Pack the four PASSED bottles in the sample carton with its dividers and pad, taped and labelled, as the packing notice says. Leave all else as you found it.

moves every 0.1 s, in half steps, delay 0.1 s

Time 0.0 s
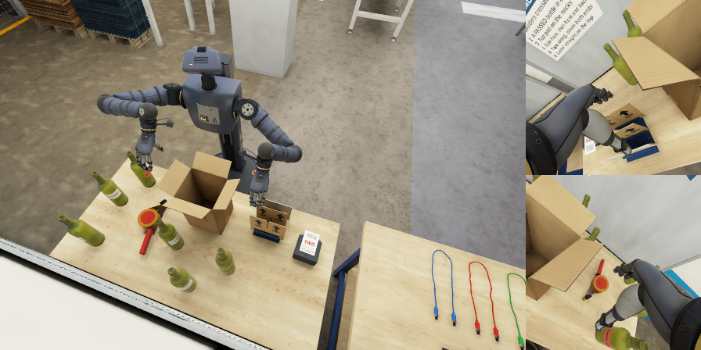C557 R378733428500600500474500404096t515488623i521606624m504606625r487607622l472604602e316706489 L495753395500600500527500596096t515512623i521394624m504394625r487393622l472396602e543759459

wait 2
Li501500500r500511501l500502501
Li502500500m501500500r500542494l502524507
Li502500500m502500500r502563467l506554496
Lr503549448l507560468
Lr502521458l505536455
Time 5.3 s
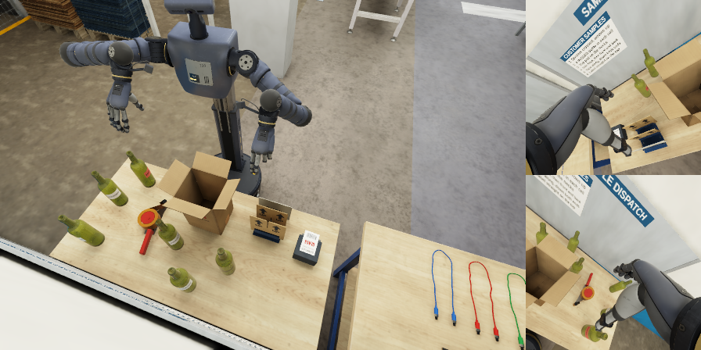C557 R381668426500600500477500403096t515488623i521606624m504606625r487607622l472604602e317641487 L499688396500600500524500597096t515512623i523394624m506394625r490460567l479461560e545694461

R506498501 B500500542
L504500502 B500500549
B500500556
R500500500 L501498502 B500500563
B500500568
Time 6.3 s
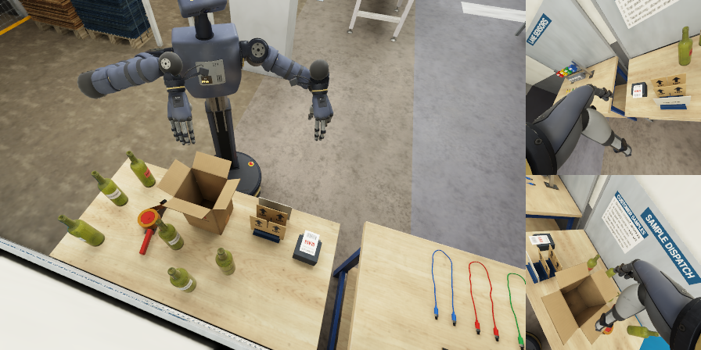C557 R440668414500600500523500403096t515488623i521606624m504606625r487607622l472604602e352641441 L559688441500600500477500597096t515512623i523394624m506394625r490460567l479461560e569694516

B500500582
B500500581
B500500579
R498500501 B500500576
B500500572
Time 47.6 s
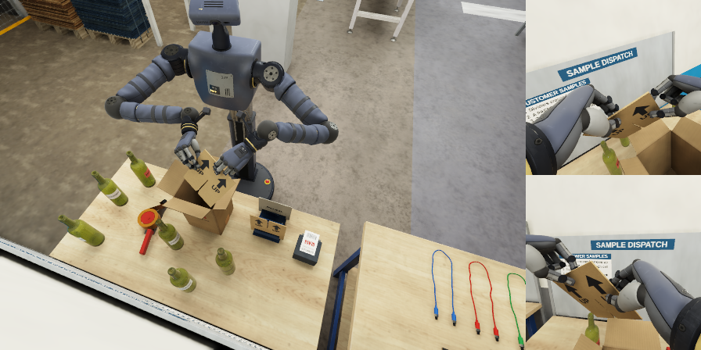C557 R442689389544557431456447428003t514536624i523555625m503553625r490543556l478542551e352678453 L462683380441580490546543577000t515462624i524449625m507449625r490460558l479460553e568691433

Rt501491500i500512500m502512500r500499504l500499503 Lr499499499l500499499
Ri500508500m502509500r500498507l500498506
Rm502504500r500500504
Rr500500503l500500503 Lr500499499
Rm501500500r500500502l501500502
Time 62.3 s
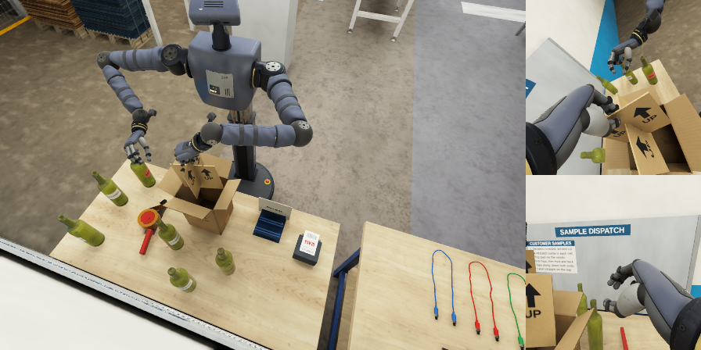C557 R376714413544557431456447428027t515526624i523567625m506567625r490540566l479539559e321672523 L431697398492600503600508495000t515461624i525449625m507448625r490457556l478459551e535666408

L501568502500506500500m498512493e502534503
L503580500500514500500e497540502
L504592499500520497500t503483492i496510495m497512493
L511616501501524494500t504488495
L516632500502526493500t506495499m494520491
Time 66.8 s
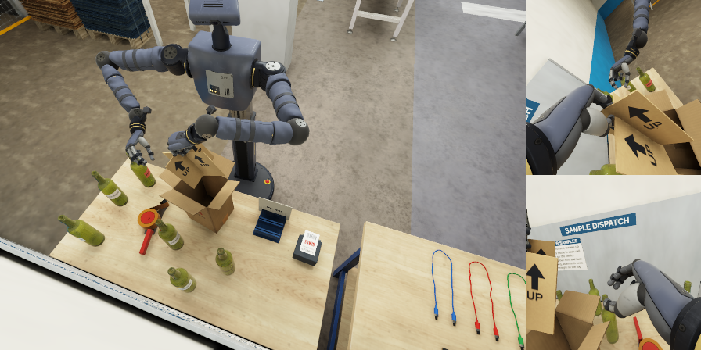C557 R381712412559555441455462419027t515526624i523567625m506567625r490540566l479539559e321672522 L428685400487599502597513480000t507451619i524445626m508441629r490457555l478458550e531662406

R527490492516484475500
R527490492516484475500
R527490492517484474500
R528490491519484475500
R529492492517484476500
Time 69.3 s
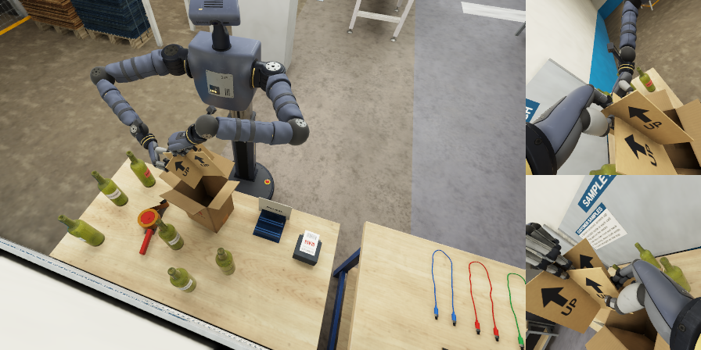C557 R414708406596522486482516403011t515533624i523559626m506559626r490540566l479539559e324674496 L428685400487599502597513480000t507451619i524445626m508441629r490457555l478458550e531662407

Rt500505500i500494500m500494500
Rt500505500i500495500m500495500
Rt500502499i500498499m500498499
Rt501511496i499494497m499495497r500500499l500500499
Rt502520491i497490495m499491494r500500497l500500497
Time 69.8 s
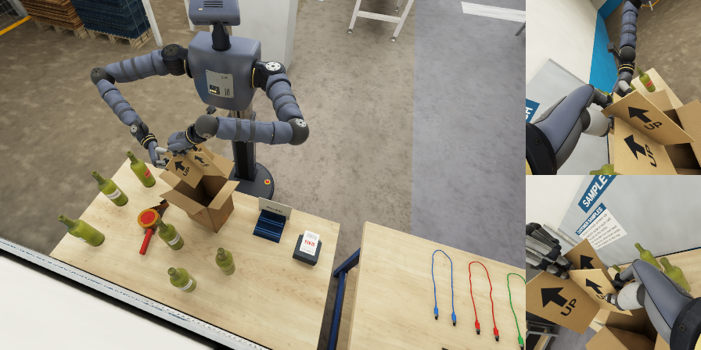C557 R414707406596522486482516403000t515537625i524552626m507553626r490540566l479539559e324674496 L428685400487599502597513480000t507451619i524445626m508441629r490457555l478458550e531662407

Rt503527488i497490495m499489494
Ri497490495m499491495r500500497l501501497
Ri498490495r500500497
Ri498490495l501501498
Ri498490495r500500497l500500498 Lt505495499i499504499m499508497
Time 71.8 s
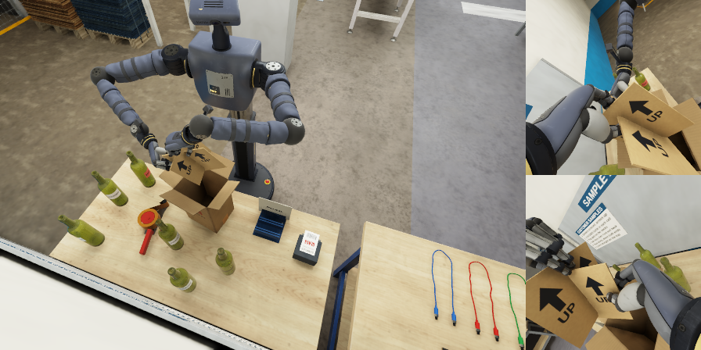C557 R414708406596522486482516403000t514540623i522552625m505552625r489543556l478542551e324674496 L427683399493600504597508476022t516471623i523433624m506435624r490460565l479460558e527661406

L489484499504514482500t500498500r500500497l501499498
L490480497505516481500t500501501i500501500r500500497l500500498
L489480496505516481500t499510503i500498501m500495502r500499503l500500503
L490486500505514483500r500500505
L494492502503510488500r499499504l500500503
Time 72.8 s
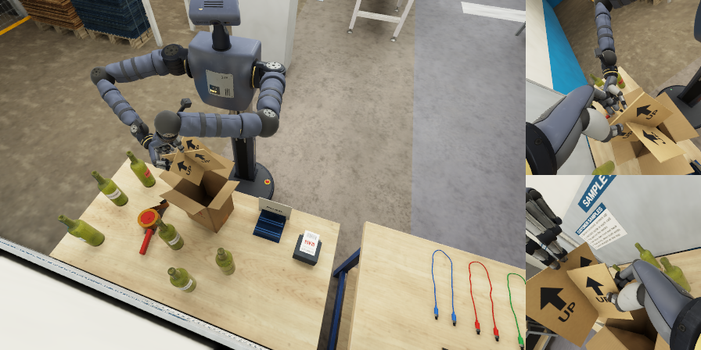C557 R414708406596522486482516403000t514540623i523552625m505552625r489543556l478542551e324674496 L423677399522597509588485454026t515474625i523433626m506433625r490460566l479461560e504651406

L494494502503508488500
L497496502503508490500
L497496502501508492500
hold
hold
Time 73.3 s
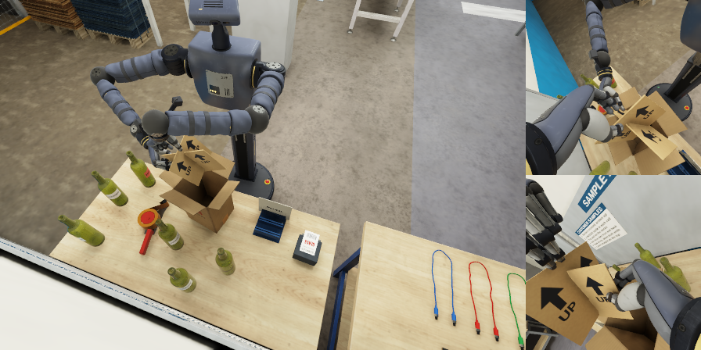C557 R414708406596522486482516403000t514540624i523553625m505552625r489543556l478542551e324674496 L422676400531595509582478448026t515474625i523433626m506433625r490460566l479461560e495649407

hold
hold
hold
L500506497503490498500
Rt502522490 L501514494506478495500e508502497
L505520496508474494500e520504497
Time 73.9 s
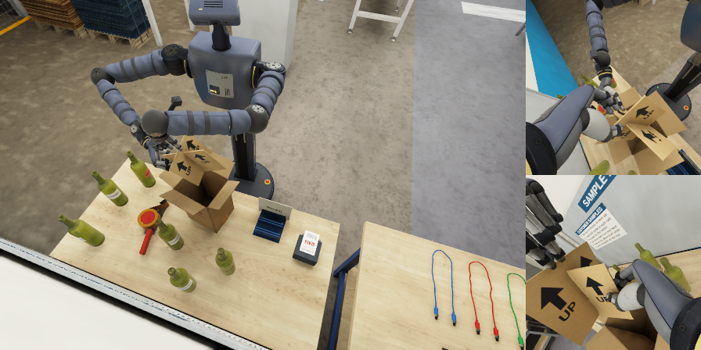C557 R414708406596522486482516403000t514540624i523553625m505552625r489543556l478542551e324674496 L422676400532594511583478450026t515474625i523433626m506433625r490460566l479461560e495649407

L507522499505476493500e522508495
L506514501503486498500
hold
L501500502500500500500
hold
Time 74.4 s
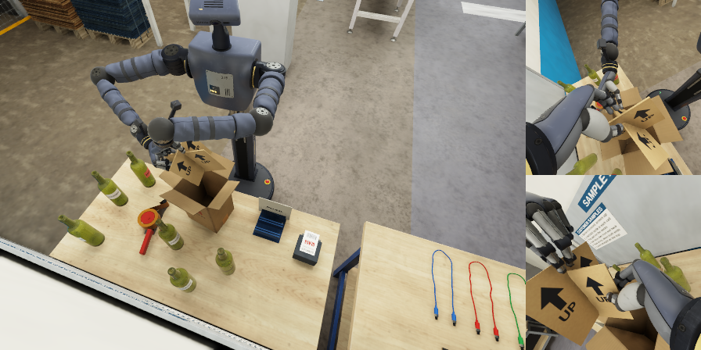C557 R414708406596522486482516403000t514540624i523553625m505552625r489543556l478542551e324674496 L423680399532592520590477463026t515474625i523433626m506433625r490460566l479461560e499650407

L500502500t500495500i500505500m500504500
L501506502t500494500i500506500m500505500
L504510502t500494500i500506500m500505500
L504506502t500495500i500506500m500505500
Lt500495500i500506500m500505500
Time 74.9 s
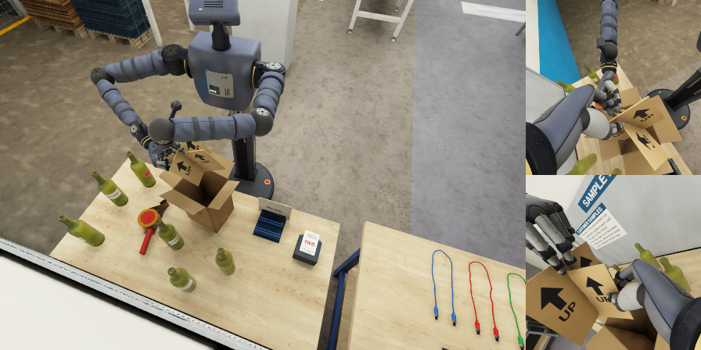C557 R414708406596522486482516403000t514540624i523553625m505552625r489543556l478542551e324674496 L424681400533592520590476463015t515468625i523439626m506437625r490460566l479461560e499651406

Lt500495500i500507500m500505500
Lt500499500i500507500m500505500
Lm500505499
Lm500506500
Lt500493498i499505498m500502499
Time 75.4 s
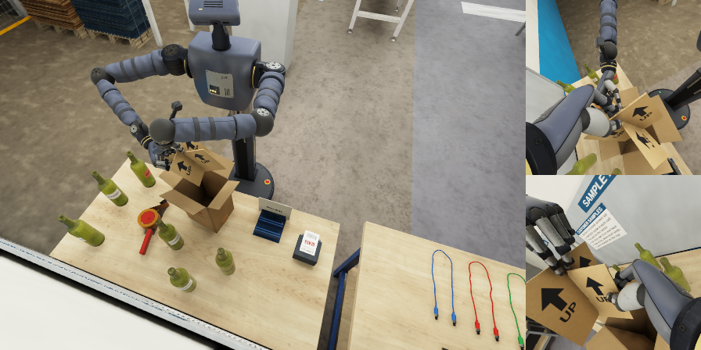C557 R414708406596522486482516403000t514540624i523552625m505552625r489543556l478542551e324674496 L424681400533592520590476463004t515465625i524448626m506445625r490460566l479461560e499651406

Lt501485495i498508497m500504497r500500498l500500498
Lt502477491i497511495m499506495r500500497
L500500500500498500500t503477491i497512495m499507496l501500497
L500500500496490498500r500500497
L500500500493482495500r500500497l501500498
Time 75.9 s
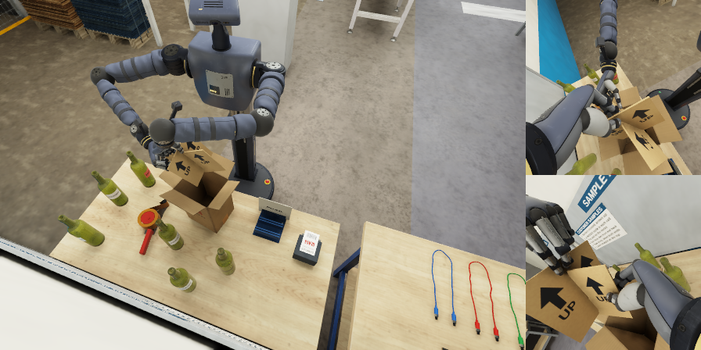C557 R414708406596522486482516403000t514540624i523552625m505552625r489543556l478542551e324674496 L424681400533592520590476463000t515462624i524450626m506448624r491460563l479461558e499651406

L501500502491476495500m500508496l500500498
L501500502491472495500r499500497l500500498
L501500502491474495500
Rt502521491i497485493 L500500500492478496500r500499497l500499498
L500500500496488498500
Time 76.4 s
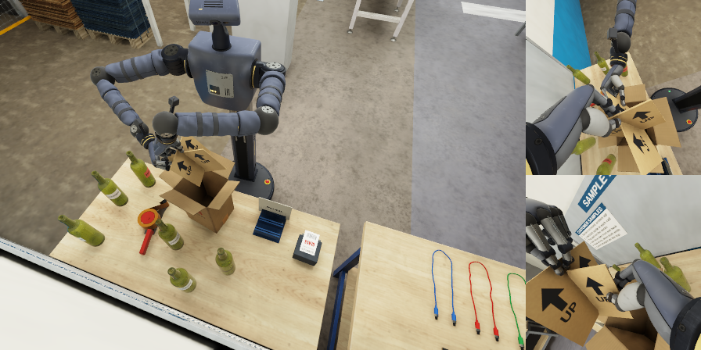C557 R414708406596522486482516403000t514540624i523552625m505552625r489543556l478542551e324674496 L424682400533592520594469485000t515462624i524451625m507448624r490460559l479460554e504648406

Li496512495r500499498l500499498
hold
L500500500500500500500
L500500500500498500500r500499499l500499499
L500498503497492500500
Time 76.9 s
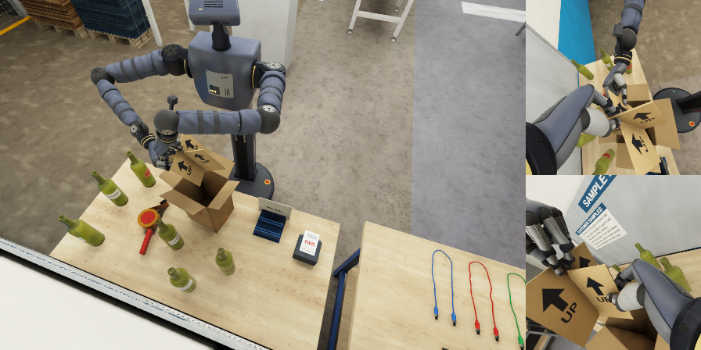C557 R414707406596522486482516403000t513540624i519552625m505552625r489543556l478542551e324674496 L424682400533592520594468491000t515462624i526452625m507448624r490459557l478459552e505648406

L501498502495488497500
L501500502495484497500
L500500500495486497500e508484504
Rt501521490 L500500500496492498500t504478491r499499499
hold
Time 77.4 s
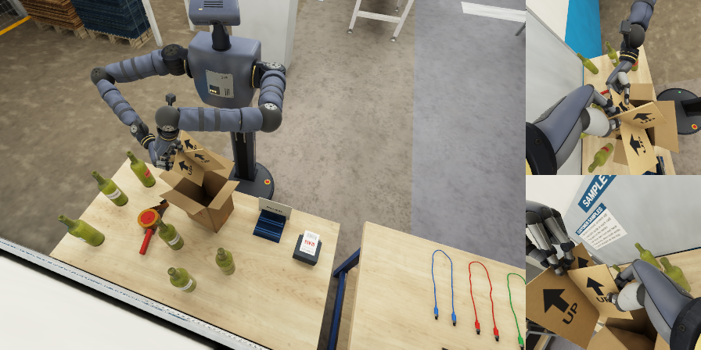C557 R414708406596522486482516403000t513540624i519552625m505552625r489543556l478542551e324674496 L424682400533592520594466502000t515462624i526452625m507448624r490458556l478458551e506645407

hold
hold
Rt501511496i501491496m500494497
Rt500500501i500501500m500500501
Rt500499500i499502500m500502500 Lt505478491i494512495
Rt500498500i499503500m500503500
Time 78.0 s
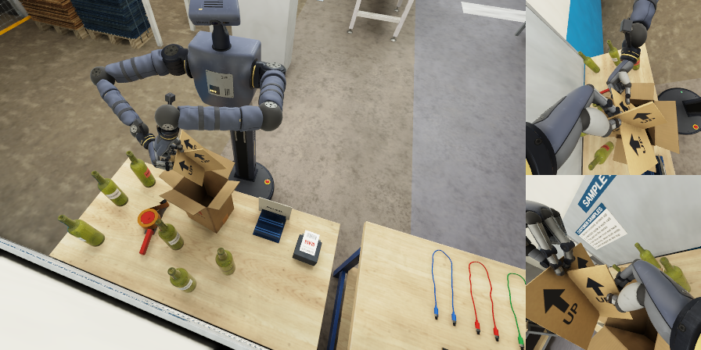C557 R414708406596522486482516403000t513538624i519553625m504553626r489543556l478542551e324674496 L424682400533592519594466504000t515462624i526452625m507448624r490457556l478458551e506645407

Rt500497499i499503500m500504499
Rt501492500i500509500m500509500r500499502l500499501
Rt501490500i502511500m501511500r501496504l501498505
Rt502492501i503509500m501509500r500499505l500499503
Ri503505500m501505500r500499503l501498504
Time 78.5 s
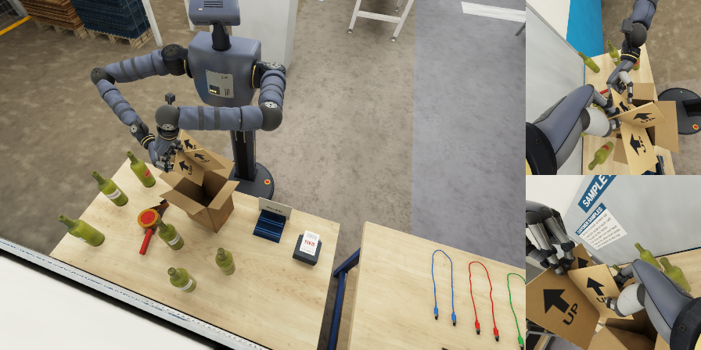C557 R414708406596522486482516403020t514529624i520564625m505564625r490541559l478540554e324674496 L424682400533592520594466504000t515462624i525452625m507448624r490457556l478458551e506645407

Ri503502500m501502500r500501504l501499503
Rl501499504
R498500501r500501503l500500502
R491498502r500500502l500500502 Lt506477490
R475494504
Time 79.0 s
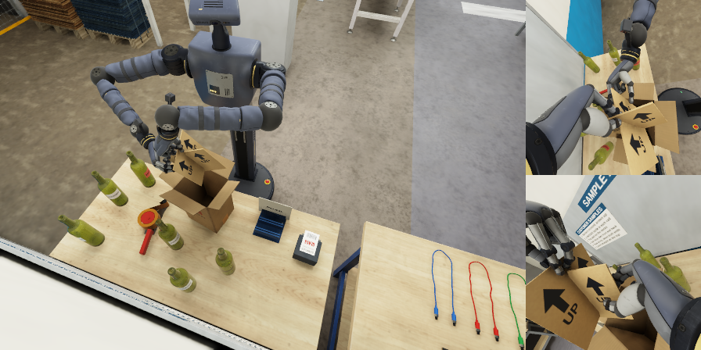C557 R414708406596522486482516403026t515526624i523567625m506567625r490542564l478539559e324674496 L424682400533592520594466504000t515462624i525452625m507448624r490457556l478458551e506645407

R462490507r500499501
R455488507r500499501
R452490507
R452492507
R445494508 L503502500498498504500
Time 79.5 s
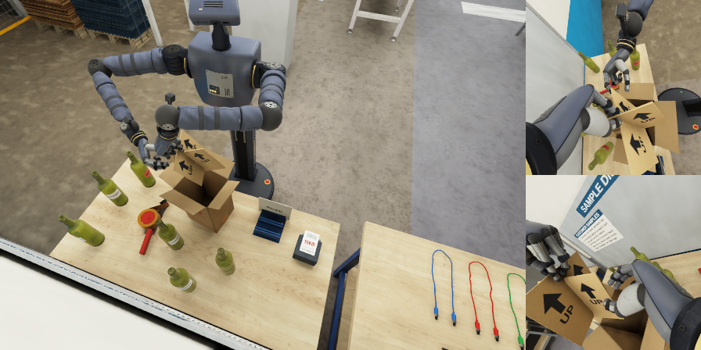C557 R403705407596522486482516403026t515526624i523567625m506567625r490540566l478539560e322667502 L424682400533592520594466504000t516462624i525452625m507448624r490457556l478458551e506645407

R433498509 L507504505495496509500
R425500511 L509506508491496512500
R423500512 L513508510491496515500
R432502510 L513510510491494517500
R448502508 L513512510491494517500
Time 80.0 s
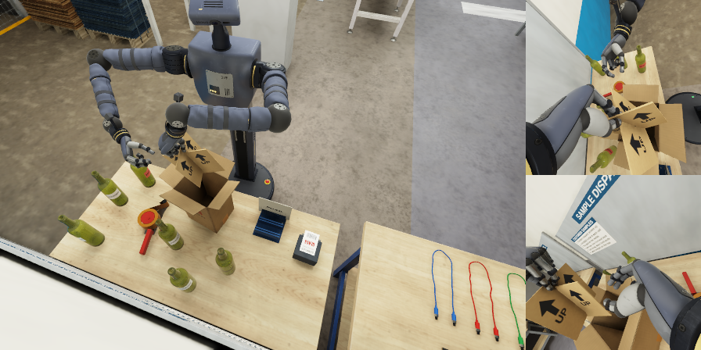C557 R384705410596522485482516403026t515526624i523567625m506567625r490540566l478539560e321662511 L425684402523596515597476509000t516462624i525452625m507448624r490457556l478458551e514646406

R468500505 L513512510491494517500
L512512509490494516500
L513510510490496516500t507477491i494512494
R502500499 L513512510491496517500
L510510510492494516500
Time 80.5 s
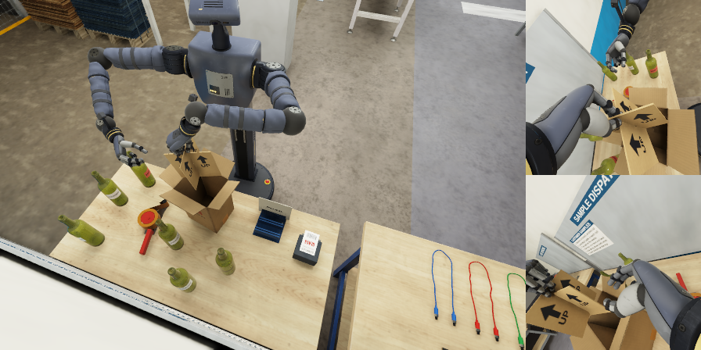C557 R378705411596522486482516403026t515526624i523567625m506567625r490540566l478539560e321662514 L428687404507600506599493515000t516463624i526454624m507448624r490457556l478458551e526649407

L509508508493494513500
L507506505493498508500
L502504503
hold
hold
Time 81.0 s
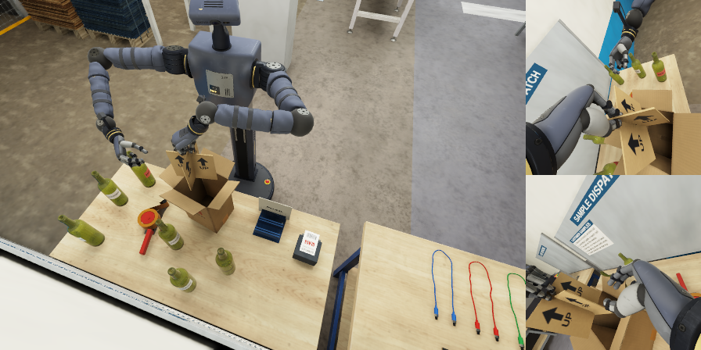C557 R378705411596522486482516403026t515526624i523567625m506567625r490540566l478539560e321662514 L429689405498600501598502518000t515464625i525454624m507448624r490457556l478458551e533652408

Lt508475489i495509495m498509495
L502502499500496500500
L502506499499492498500
L500510500498490497500t507476490i493513494
L498512501498488497500
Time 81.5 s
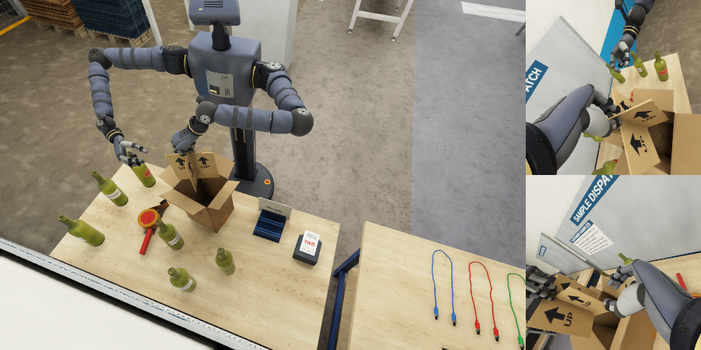C557 R378705411596522486482516403026t515526624i523567625m506567625r490540566l478539560e321662514 L429690405499600500598501522000t517462624i526451625m505448624r490457556l478458551e533652408

L497512500498488497500e493486501
L497512500496488495500t506478491i496515493m500507496
L500510500496488495500
L500510500498488497500
L500508500499492498500t504477490i492515492
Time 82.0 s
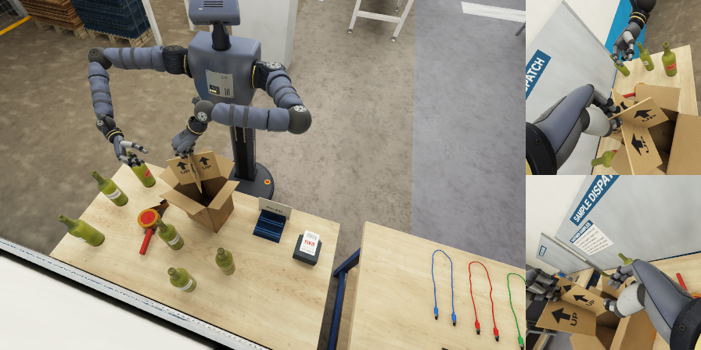C557 R378705411596522486482516403026t515526624i523567625m506567625r490540566l478539560e321662513 L429693405503600498594498533000t518463624i527451625m505449624r490457556l478458551e531649408

L500504500499496498500
hold
Li497514494
hold
Lt504478491i495515493
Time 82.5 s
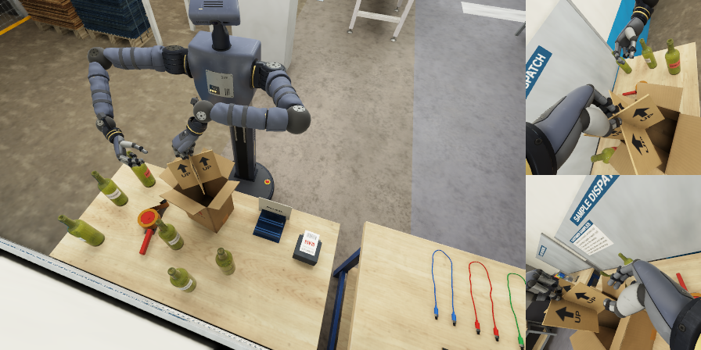C557 R378705411596522486482516403026t515526624i523567625m506567625r490540566l478539560e321662513 L429694405504600497593498536000t518462624i526450625m505449623r490457556l478458551e530649408

Lt502477491i492516492
hold
hold
Li496514494
hold
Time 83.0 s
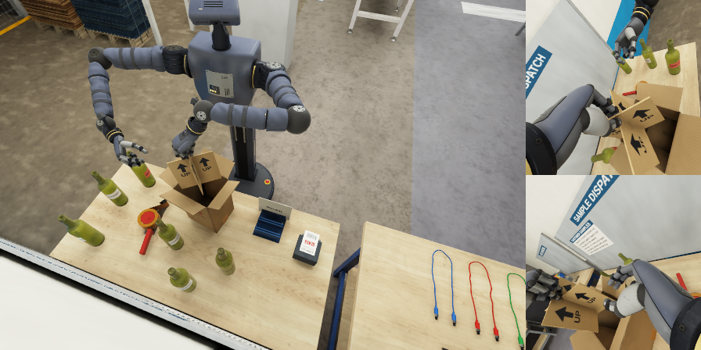C557 R378705411596522486482516403026t515526624i523567625m506567625r490540566l478539560e321662513 L429694405504600497593498536000t516462624i522450625m505449624r490457556l478458551e530649408

hold
Lt503476490i492515493
hold
hold
Li495513494
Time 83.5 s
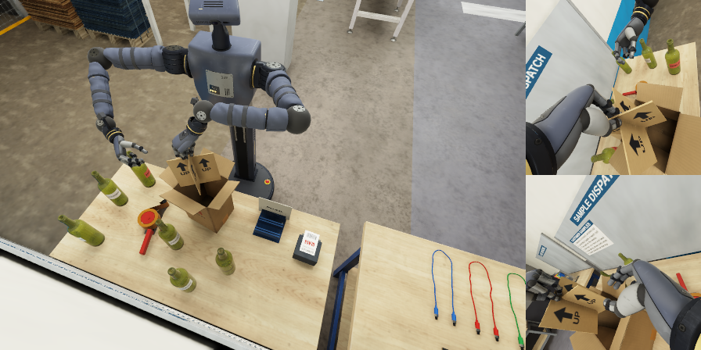C557 R378705411596522486482516403026t515526624i523567625m506567625r490540566l478539560e321662513 L429694405504600497593498536000t516463625i524452625m505448624r490457556l478458551e530649408

hold
L501500502500502500500
L501500502501506502500
L502502499501508502500i497513494
L502502499501508502500
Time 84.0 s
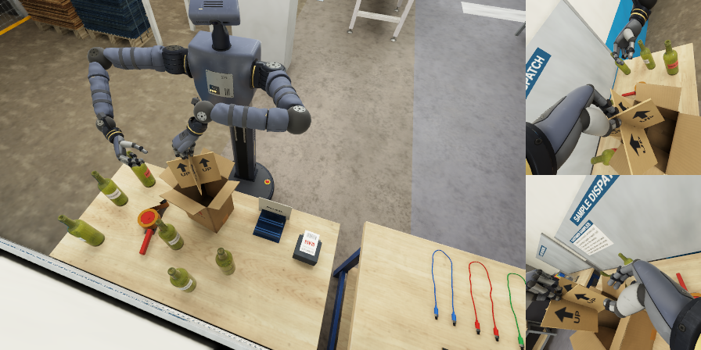C557 R378705411596522486482516403026t515526624i523567625m506567625r490540566l478539560e321662513 L429694405503600497594498533000t515462624i522451625m505449624r490457556l478458551e531649408

L500502500502508503500i500512494
L500504500502508503500i503511495m501505497
L503504500501508502500t503478490i501513494
L503502500501508502500i496515494
L500506500502508503500
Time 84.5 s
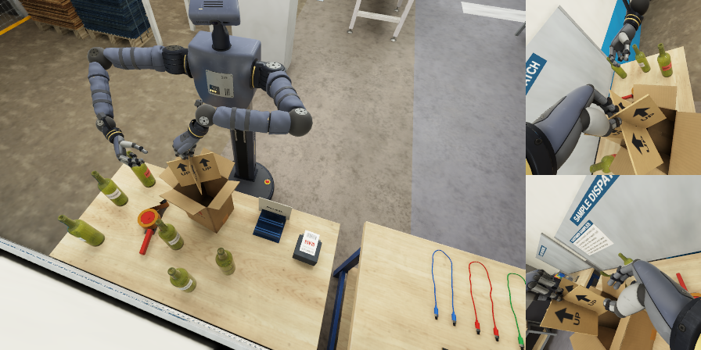C557 R378705411596522486482516403026t515526624i523567625m506567625r490540566l478539560e321662513 L429695405501600499597499526000t517461624i524450625m507448624r490457556l478458551e532652408

L500516500t501478491i494515493m499507497
L500526500500502500500
L500534500
L500536500
L501536502
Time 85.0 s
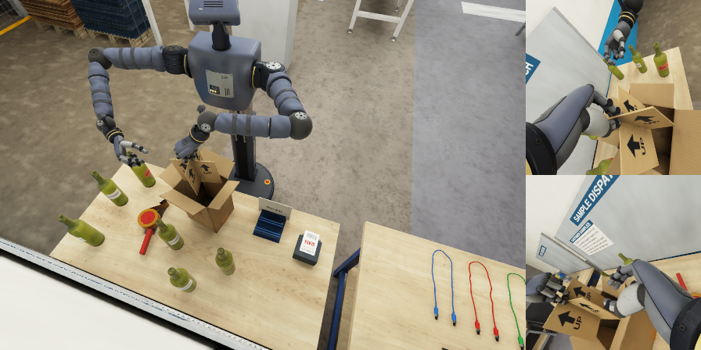C557 R378705411596522486482516403026t515526624i523567625m506567625r490540566l478539560e321662513 L429701405500600500597500522000t515463624i526454624m507447625r490457556l478458551e533656407

L501536502
L500534500t504476490m498508496
L500528500e497508500
Lm498510494
L500502500
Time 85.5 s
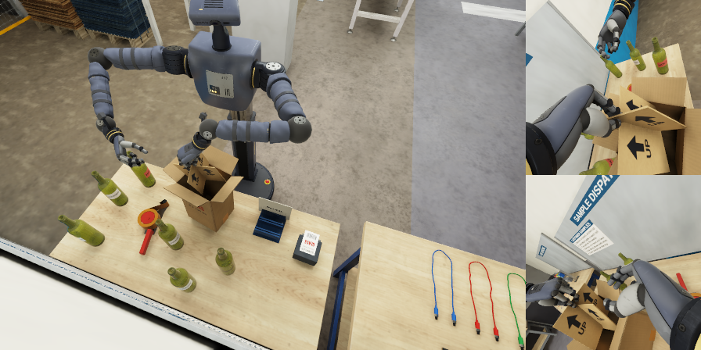C557 R378705411596522486482516403026t515526624i523567625m506567625r490540566l478539560e321662514 L429710405500600500597500522000t514463624i526454624m506446625r490457556l478458551e533660407

hold
Lt506476490m500511493
hold
L501496502
L501492502498500501500m498509495
L501488502497498502500
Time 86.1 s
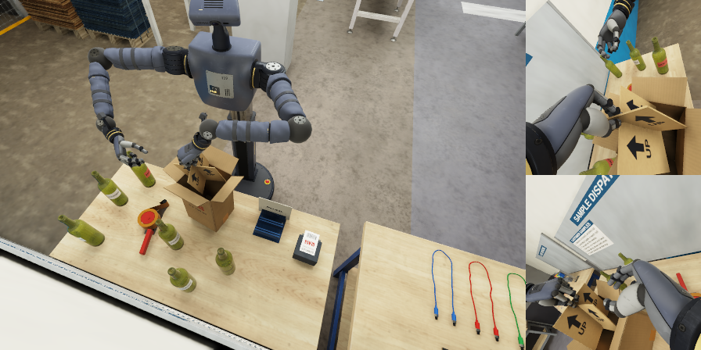C557 R378705411596522486482516403026t515526624i523567625m506567625r490540566l478539560e321663514 L429709405500600500597500522000t515463624i526454624m507447625r490457556l478458551e533660407

L501486502494498502500
L501486502491498502500t507476490m499511494
L501488502490496503500
L500488503491496505500
L500488503491496505500i494510495m500512493
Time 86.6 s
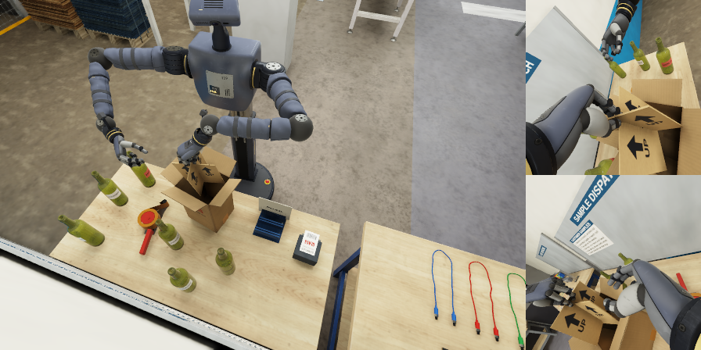C557 R378705411596522486482516403026t515526624i523567625m506567625r490540566l478539560e321663514 L429706405498600494597503524000t514463624i526454624m505447625r490457556l478458551e534658408

L500488503488494504500
L501488504488494504500
L502488503488496504500m499509495
L501488502490496503500
L501490502490496503500
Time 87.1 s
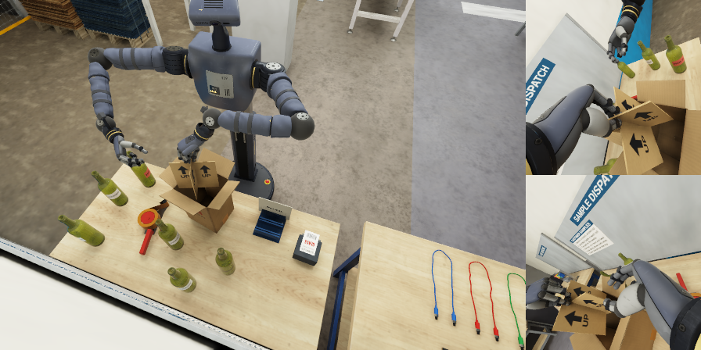C557 R378705411596522486482516403026t515526624i523567625m506567625r490540566l478539560e321663514 L429703405495599484596510528000t516463624i525452625m507448624r490457556l478458551e535657408

L500492503491496505500
L501494502492496503500
L500496500492496503500
L500496500494498502500
L501498502496498501500
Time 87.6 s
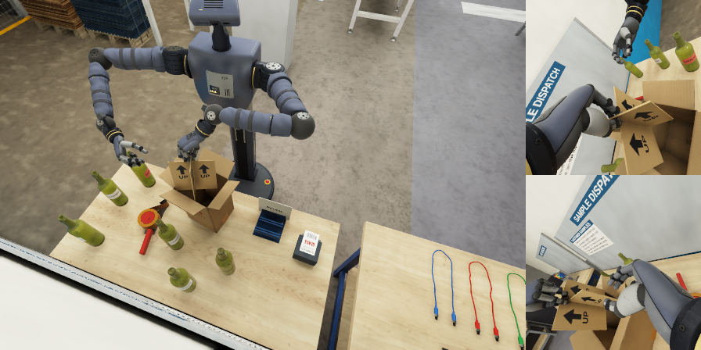C557 R378705411596522486482516403026t515526624i523567625m506567625r490540566l478539560e321663514 L429701405492597476594515531000t516463624i525452625m506448624r490457556l478458551e535656408

hold
hold
hold
L500500500502500499500
L500500500503502498500
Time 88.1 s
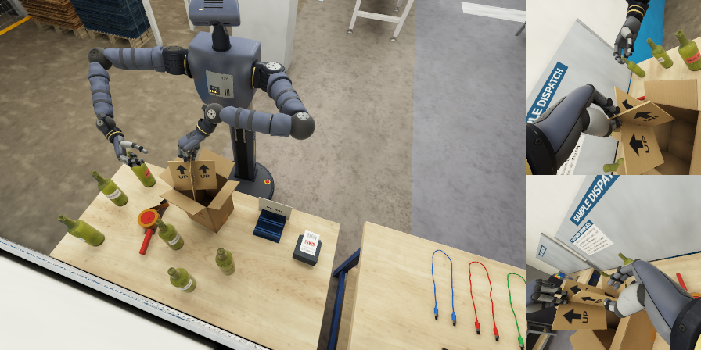C557 R378705411596522486482516403026t515526624i523567625m506567625r490540566l478539560e321663514 L429700405492596474594516531000t516463624i525452625m506448624r490457556l478458551e535656408

L499500498505502496500
L499498498509502495500
L500498497511502494500
L500500497509502493500e494486499
L500500497509502493500
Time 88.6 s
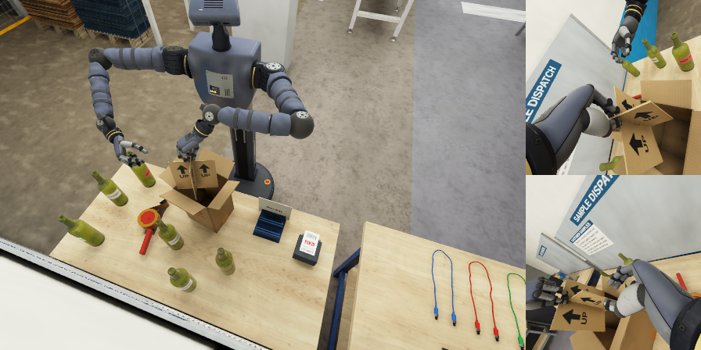C557 R378705411596522486482516403026t515526624i523567625m506567625r490540566l478539560e321663514 L429700405496598481595510530000t516463624i525452625m506448624r490457556l478458551e534655408

L499498498509500495500
L500498500506500498500
L502500499503500498500
hold
hold
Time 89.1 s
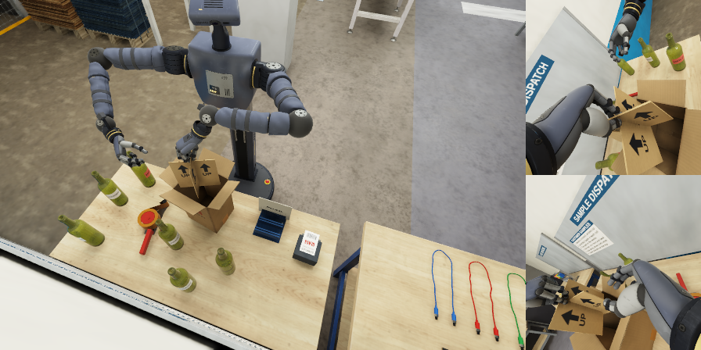C557 R378705411596522486482516403026t515526624i523567625m506567625r490540566l478539560e321662514 L430700405500599487595504530000t516463624i525452625m506448624r490457556l478458551e533653408

Lt506475489m499507496
hold
hold
hold
hold
hold
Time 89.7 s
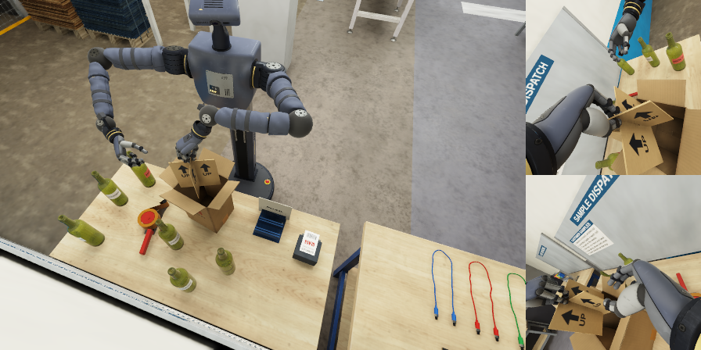C557 R378705411596522486482516403026t515526624i523567625m506567625r490540566l478539560e321662514 L430700405500599486595504530000t516463624i525452625m506448624r490457556l478458551e533653408

L500506500
L500512500
L500520500
L500524500
L501524502
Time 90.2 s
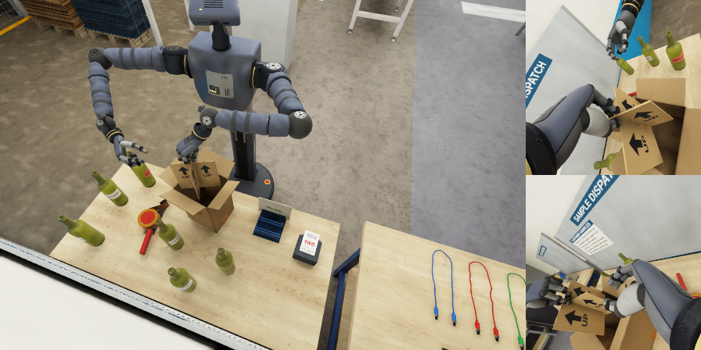C557 R378705411596522486482516403026t515526624i523567625m506567625r490540566l478539560e321662514 L429704405500599486595504530000t516463624i525452625m506448624r490457556l478458551e533655407

L501516502
L500508500
hold
hold
hold
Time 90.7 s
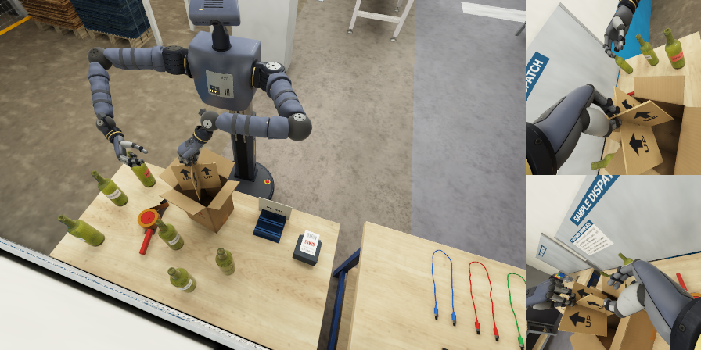C557 R378705411596522486482516403026t515526624i523567625m506567625r490540566l478539560e321662514 L430707405500599487595504530000t516463624i525452625m506448624r490457556l478458551e533657407

L500518500502504499500
L500538500502508499500
L501550502502510499500
L503552500503510500500e503524500
L502554499501512502500e503522500
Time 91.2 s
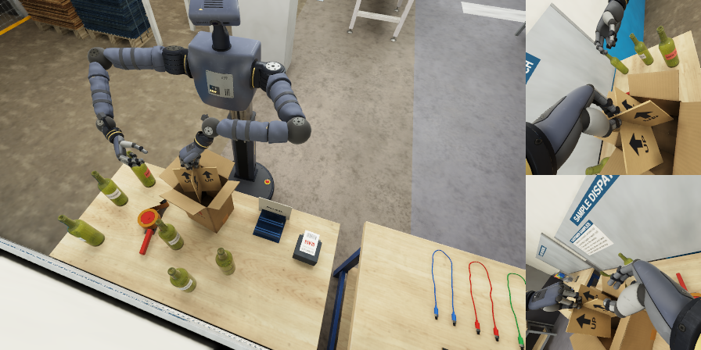C557 R378705411596522486482516403026t515526624i523567625m506567625r490540566l478539560e321662514 L429715405500599488597503525000t516462624i525452625m506448624r490457556l478458551e533661407

L502552499500514500500
L501552502500518500500
L501554502500520500500
L502550499500520500500
L500548500500520500500
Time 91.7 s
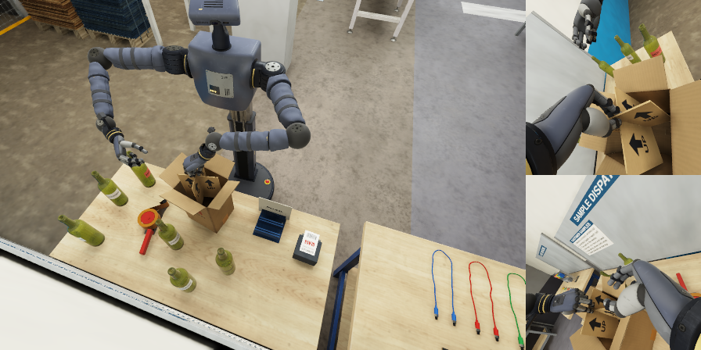C557 R378705411596522486482516403026t515526624i523567625m506567625r490540566l478539560e321662514 L430730405498599488600503509000t516462624i525452625m506448624r490457556l478458551e533668407

L500546500500522500500
L501546502500522500500
L501546502501520502500
L501546502501520502500
L500548500500522500500e486514498
